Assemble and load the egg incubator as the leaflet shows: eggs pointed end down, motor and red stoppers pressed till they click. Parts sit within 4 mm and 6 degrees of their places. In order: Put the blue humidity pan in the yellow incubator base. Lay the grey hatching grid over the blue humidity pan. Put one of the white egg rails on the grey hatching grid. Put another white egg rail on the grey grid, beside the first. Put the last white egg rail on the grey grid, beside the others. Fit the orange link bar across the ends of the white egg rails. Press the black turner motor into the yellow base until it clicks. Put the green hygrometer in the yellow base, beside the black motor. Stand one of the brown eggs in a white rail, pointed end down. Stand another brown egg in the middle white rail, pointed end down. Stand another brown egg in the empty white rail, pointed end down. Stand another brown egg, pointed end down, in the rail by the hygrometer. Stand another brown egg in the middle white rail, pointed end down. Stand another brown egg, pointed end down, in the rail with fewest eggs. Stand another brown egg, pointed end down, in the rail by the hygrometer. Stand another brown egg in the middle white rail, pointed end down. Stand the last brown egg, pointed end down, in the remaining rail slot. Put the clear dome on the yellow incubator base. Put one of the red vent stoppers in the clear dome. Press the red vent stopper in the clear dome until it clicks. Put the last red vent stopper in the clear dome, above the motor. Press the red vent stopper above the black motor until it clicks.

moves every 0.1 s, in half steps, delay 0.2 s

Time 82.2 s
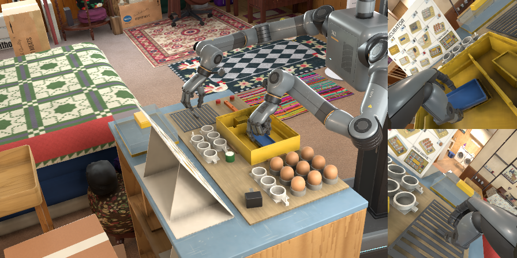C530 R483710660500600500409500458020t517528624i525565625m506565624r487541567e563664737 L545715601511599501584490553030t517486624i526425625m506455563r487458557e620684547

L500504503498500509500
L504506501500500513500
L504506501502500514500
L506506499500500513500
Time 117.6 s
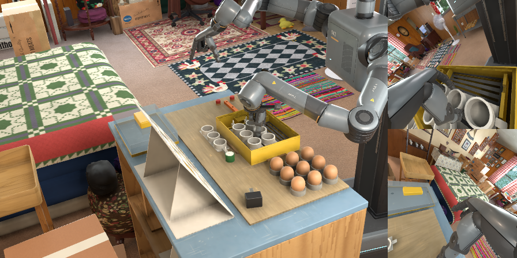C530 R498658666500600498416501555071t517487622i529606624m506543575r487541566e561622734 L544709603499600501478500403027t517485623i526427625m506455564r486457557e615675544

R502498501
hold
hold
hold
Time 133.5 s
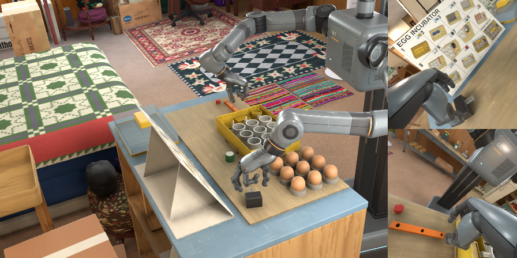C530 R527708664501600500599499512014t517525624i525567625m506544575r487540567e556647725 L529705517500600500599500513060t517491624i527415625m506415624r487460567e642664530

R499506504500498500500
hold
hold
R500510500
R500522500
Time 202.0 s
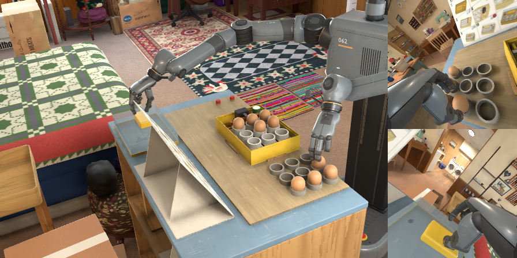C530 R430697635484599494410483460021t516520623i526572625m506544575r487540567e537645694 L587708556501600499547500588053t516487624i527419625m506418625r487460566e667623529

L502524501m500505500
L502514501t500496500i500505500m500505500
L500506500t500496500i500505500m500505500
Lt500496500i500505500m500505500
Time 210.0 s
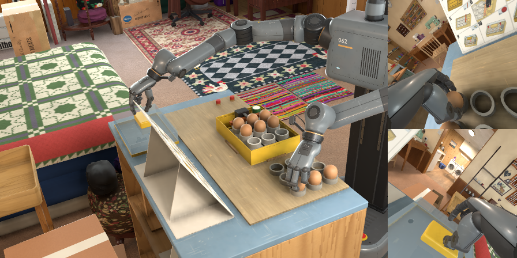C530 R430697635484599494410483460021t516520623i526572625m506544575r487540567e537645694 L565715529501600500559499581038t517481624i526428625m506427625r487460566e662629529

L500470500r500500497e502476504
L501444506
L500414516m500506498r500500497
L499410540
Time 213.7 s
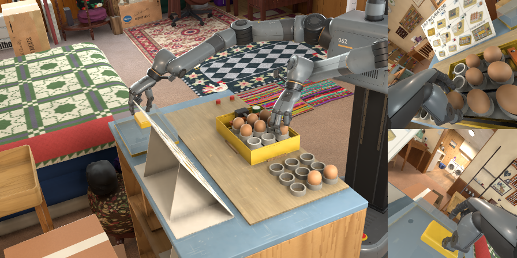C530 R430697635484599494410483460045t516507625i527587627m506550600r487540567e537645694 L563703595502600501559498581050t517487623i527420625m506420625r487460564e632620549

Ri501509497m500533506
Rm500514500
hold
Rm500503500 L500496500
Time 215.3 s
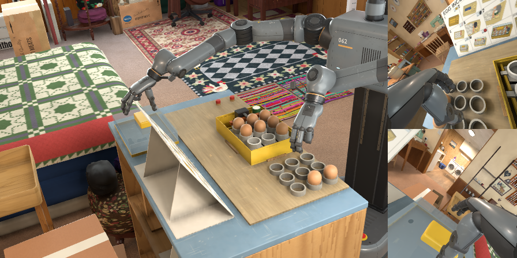C530 R430697635484599494410483460096t517487622i529606623m506607625r487540567e537645694 L575699552501600501551499586053t517488624i527419625m506418625r487460566e663618532

L521522432e532508492
L513518462
L504508485
hold
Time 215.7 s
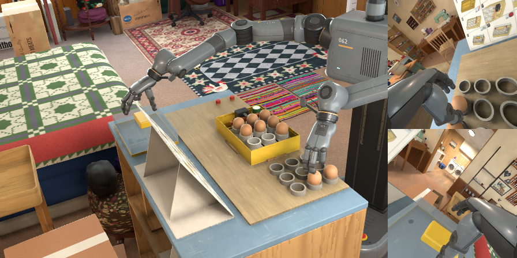C530 R430697635484599494410483460096t517487622i529606623m506607625r487540567e537645694 L579705536501600501548499588053t517488624i527419625m506418625r487460566e671620529

L500500500
hold
L500502500
L499512502500498500500
L499522502
L500532500
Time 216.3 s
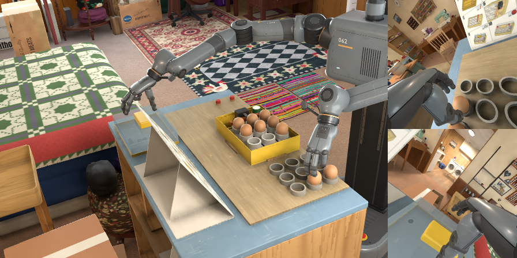C530 R430697635484599494410483460096t517487622i529606623m506607625r487540567e537645694 L579705535500600500548499588053t517488624i527419625m506418625r487460566e671621529

L501538498498500499500t500496500i500503500m500504500
L501532498t500495500i500505500m500505500
L502522501t500495500m500505500
L500512503t500496500i500505500m500505500
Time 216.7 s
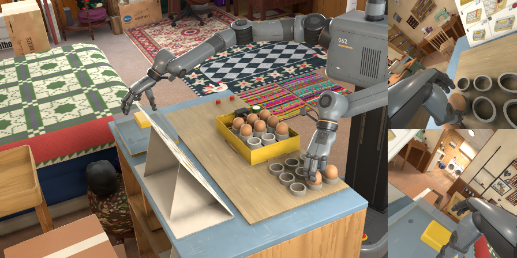C530 R430697635484599494410483460096t517487622i529606623m506607625r487540567e537645694 L579712535501600500547499588050t517486624i527420625m506420625r487460566e669625528

Lt500496500i500505500m500505500
Lt500496500i500505500m500505500
Lt500496500i500505500m500501500
Lt500501500i500505500
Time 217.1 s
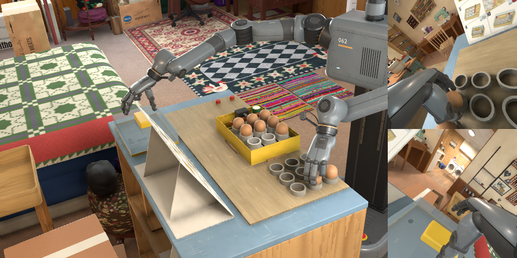C530 R430697635484599494410483460096t517487622i529606623m506607625r487540567e537645694 L579715536501600500547500588039t517482624i526426625m506426625r487460566e668626528

Lt500499500i500501500m500501500
Lt500495499i500501499m500504499
Lt501490498i500502499m500505498r500500497
L500494500t501493499m500504499
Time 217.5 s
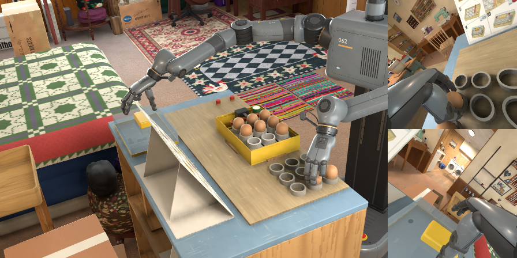C530 R430697635484599494410483460096t517487622i529606623m506607625r487540567e537645694 L579715536501600500547500588039t517483624i526429625m506426625r487460566e668626528

L500476500t501493499r500500497
L498454506i500503500m500504499r500500497e505470507
L489436524t500493499r500500497
L474430546t500492499i500504500m500505499
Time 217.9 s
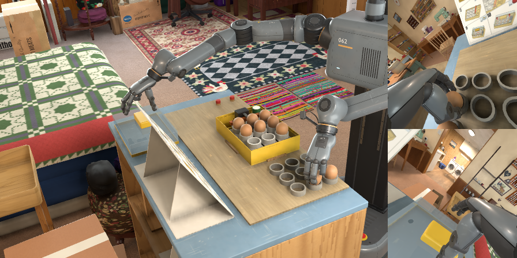C530 R430697635484599494410483460096t517487622i529606623m506607625r487540567e537645694 L579711535501600500547500588037t517481623i526429624m506427625r487460563e669623529

L458440576t500491499i500504499r500500497
L445454599e425478527
L440462605501500498500t501490498i500504499m500506498r500499497e415476537
L440462605e414482544
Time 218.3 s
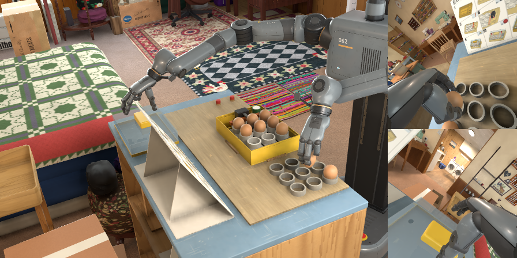C530 R430697635484599494410483460096t517487622i529606623m506607625r487540567e537645694 L573698548501600500547500588036t517481623i526429625m506427625r487460560e659617533

L441460606e417484549
L442464605503500500500r500499499e418492555
L442478602e419500561
L447502593e426508561
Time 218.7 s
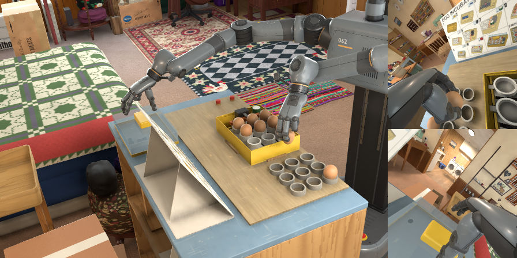C530 R430697635484599494410483460096t517487622i529606623m506607625r487540567e537645694 L560690571501600500547499588036t517481623i526429624m506427625r487459557e641614544

L462534567
L479558537
L493558512
L500544500
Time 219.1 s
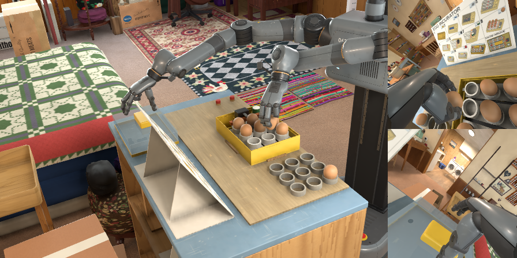C530 R430697636484599494410483460096t517487622i529606623m506607625r487540567e537645694 L550693588502600501547498588036t517481623i526429624m506427625r487458557e628618554

L501522498
hold
hold
hold
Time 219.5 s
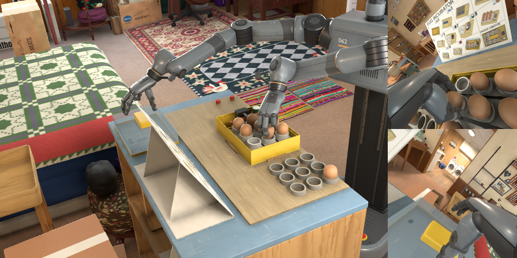C530 R430697635484599494410483460096t517487622i529606623m506607625r487540567e537645694 L549701589501600501547498588036t517481623i526429624m506427625r487458557e627622554

L503506500
L504512501t500492499m500504499r500499500
L503512502t500497500i500501500m500501500
L502506501t500501500i500499500m500499500r500501500
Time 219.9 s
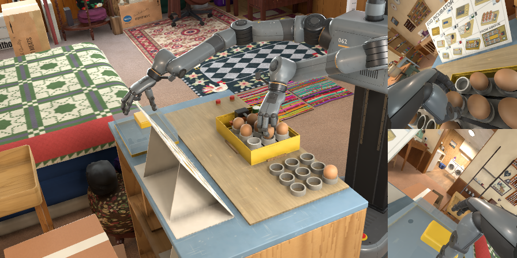C530 R430697635484599494410483460096t517487622i529606623m506607625r487540567e537645694 L550702589501600501547498588036t517481623i526429624m506427625r487458557e627622554

L500502500t500501500i500498500m500499500r500501500
Lt500502500i500498500m500498500
L500500500t500502500i500497500m500498500
Lt500505500i501493500m500494500r500500502
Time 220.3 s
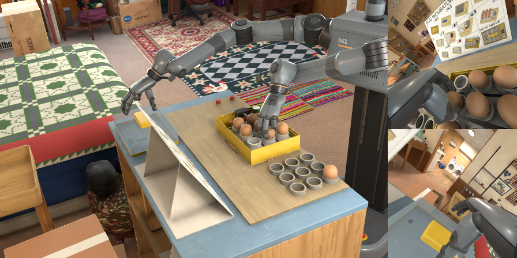C530 R430697635484599494410483460096t517487622i529606623m506607625r487540567e537645694 L550703589501600501547498588039t517482623i526428625m506426625r487458557e626623554

Lt500503500r500501505
L500494500r500501505
L502478501r500501506
L505460497t500502500i500498500m500498500r500500505e511476496
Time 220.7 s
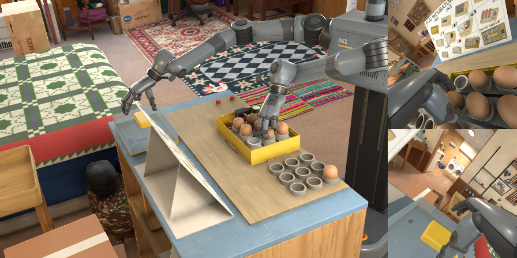C530 R430697635484599494410483460096t517487622i529606623m506607625r487540567e537645694 L550703589501600501547498588049t517486623i526421625m506420625r487459560e627623554

L515446484r500500504e522466489
L530448465e540464473
L554472441i500499500r500500501e561474452
L571494423e577486441
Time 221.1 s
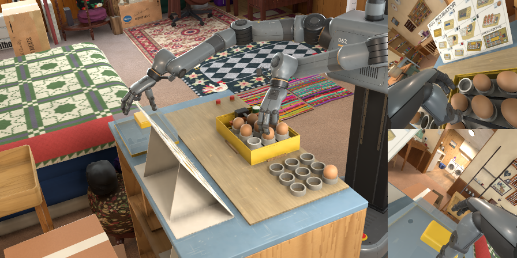C530 R430697636484599494410483460096t517487622i529606623m506607625r487540567e537645694 L552694587501600501547499588052t517487623i527419625m506418625r487460566e632616551

L579510417e586494440
L577518418498500499500e588498447
L577524418e590504454
L575526422e589510461
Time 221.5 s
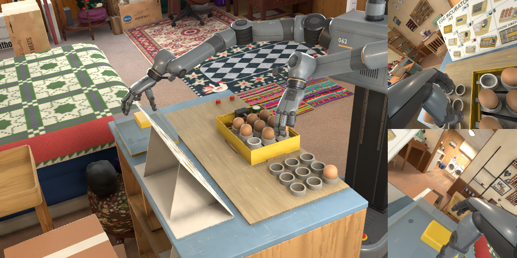C530 R430697635484599494410483460096t517487622i529606623m506607625r487540567e537645693 L567693571501600501547498588053t517488623i527419625m506418625r487460566e650614538

L575528419e596510466
L573528420e595512473
L568524427499500502500e591512482
L557522441
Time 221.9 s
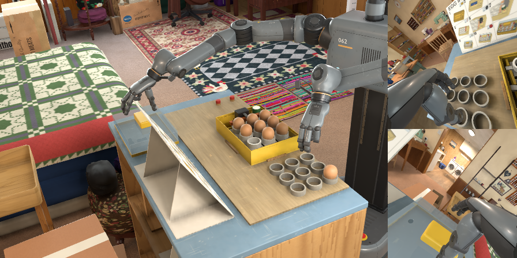C530 R430697635484599494410483460096t517487622i529606623m506607625r487540567e537645694 L583699553501600501547499588053t517488623i527419625m506418625r487460566e670617530

L538520461
L518516481
L506508492
hold
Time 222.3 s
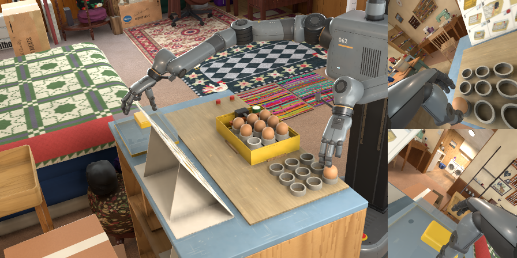C530 R430696635484599494410483460096t517487622i529606623m506607625r487540567e537645693 L593703542500600500548499588053t517488623i527419625m506418625r487460566e682619529

hold
hold
hold
L499512502
L499524502
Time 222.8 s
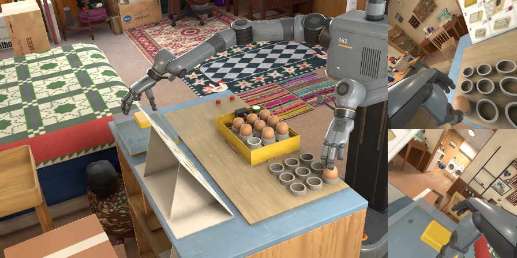C530 R430697635484599494410483460096t517487622i529606623m506607625r487540567e537645694 L594704542501600500547499588053t517488623i527419625m506418625r487460566e682619529

L500534500498500499500
L500538500t500497500i500503500m500503500
L498534499t500495500i500505500m500505500
L500528500t500495500m500505500e488508498
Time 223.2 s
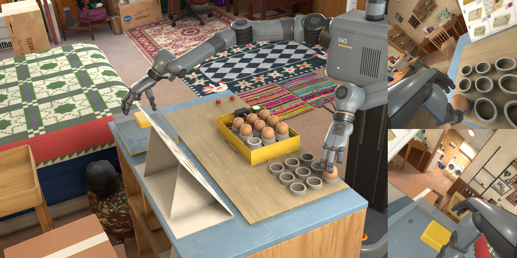C530 R430697635484599494410483460096t517487622i529606623m506607625r487540567e537645694 L594710542501600500547500588053t517488623i527419625m506418625r487460566e680623528

Lt500495500i500505500m500506500
L500502500t500496500i500505500m500506500
Lt500496500i500505500m500506500
Lt500496500i500505500m500501500
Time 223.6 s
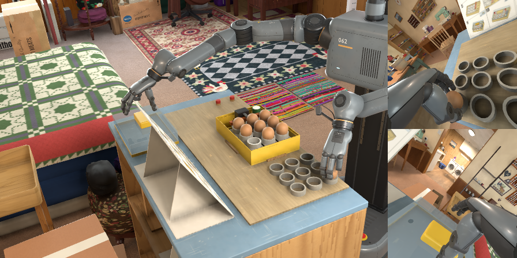C530 R430697635484599494410483460096t517487622i529606623m506607625r487540567e537645694 L594714542501600500547500588041t517482623i526424625m506425625r487460566e678624528

Lt500501500i500504500
Li500502500
Lt500496500i500501500m500504499
Lt501490499i500502500m500506499r500500498
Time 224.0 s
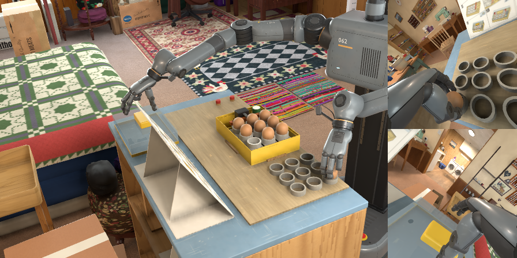C530 R430697635484599494410483460096t517487622i529606623m506607625r487540567e537645694 L594714542501600500547500588038t517482624i526429625m506426625r487460566e678624528

Lt501492499i500501500m500504499r500500497
Lt501493499i500502499m500504499
Lt500493499i500503499r500500497
Lm500505498r500500497
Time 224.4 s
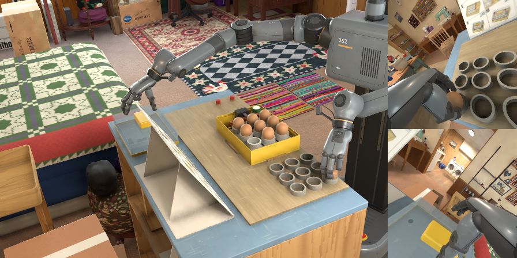C530 R430697635484599494410483460096t517487622i529606623m506607625r487540567e537645694 L594714542501600500547500588036t517481624i526429625m506427625r487459564e678624528

hold
Lt500492499r500500497
Lm500505499
L500498500r500499497
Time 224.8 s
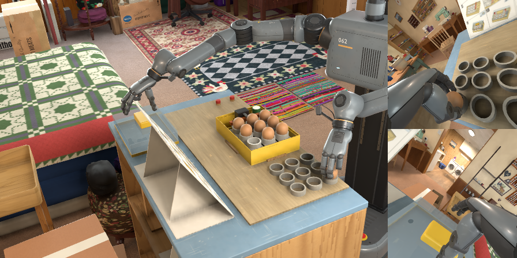C530 R430697635484599494410483460096t517487622i529606623m506607625r487540567e537645694 L594714542501600500547500588036t517481624i526429624m506427625r487459561e678624528

L499482502
L495462503t501491499r500499498
L476446517i500504499r500499499
L453438537t501491498r500499499
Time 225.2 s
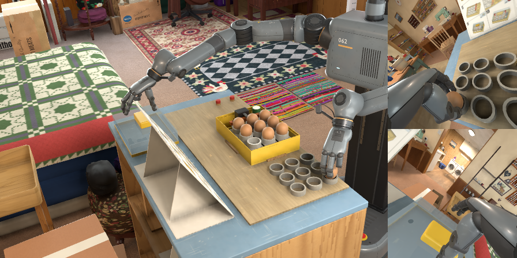C530 R430697635484599494410483460096t517487622i529606623m506607625r487540567e537645694 L593711542501600500547500588036t517481624i526429624m506427625r487458558e679622528

L428444552t501490498m500506498r500499499e425472517
L411452564e403474525
L405456568e397482533
L404456569502500501500e402486540
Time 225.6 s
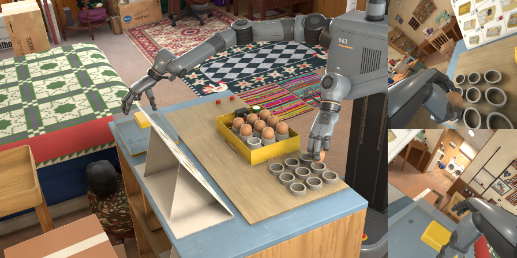C530 R430697635484599494410483460096t517487622i529606623m506607625r487540567e537645694 L579699552501600500547500588036t517480623i526429624m506427625r486457556e665617532

L408458568e408490545
L408458568e411492552
L405460568500500500500e413498558
L405468568e418502565
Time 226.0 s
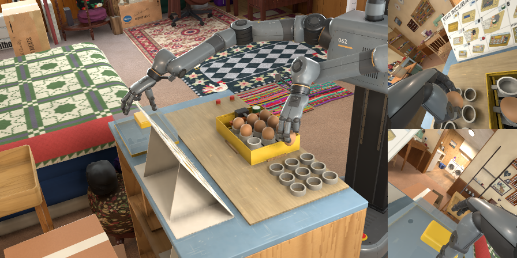C530 R430696635484598494410483460096t517487622i529606623m506607625r487540567e537645694 L558690567501600500547499588036t517480623i526429624m506427625r486457556e644614542

L411490564502500501500e422514566
L421518558e430528562
L449546536e451536543
L478564515e471538520
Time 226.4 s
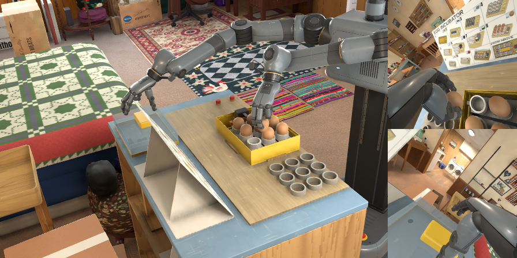C530 R430697636484599494410483460096t517487622i529606623m506607625r487540567e537645694 L539688581502600501547498588036t517480623i526429624m506427625r486457556e627617556

L494560501e486532504
L500544497e494518501
L501524498e498510499
hold
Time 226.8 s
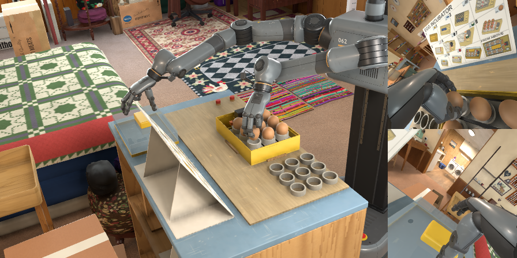C530 R430697635484599494410483460096t517487622i529606623m506607625r487540567e537645694 L536700583501600501547499588036t517480623i526429624m506427625r486457556e622623559

hold
L501500498
hold
hold
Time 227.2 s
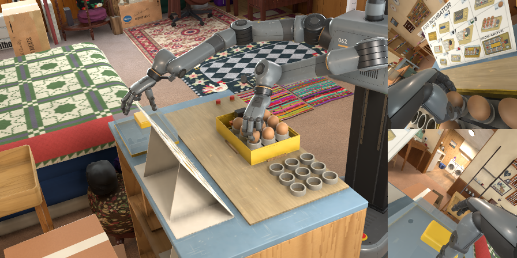C530 R430697635484599494410483460096t517487622i529606623m506607625r487540567e537645694 L536701583501600501547499588036t517480623i526429624m506427625r486457556e622624559

L503508500501500498500
L506516499t500492499i500503500m500504499
L503514500501502498500t500497500i500501500m500502500
L502506501t500501500i500499500m500499500
